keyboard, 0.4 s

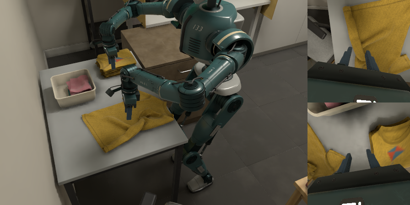R -227 860 1230, 0 100 0, -39 0 92, 46. L -115 862 858, -9 99 -10, -22 8 97, 41. Base. Camera 988, 0 68 73, 100 0 0

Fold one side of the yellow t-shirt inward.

L> a46 f17 s61 i2 q13 j3 z6
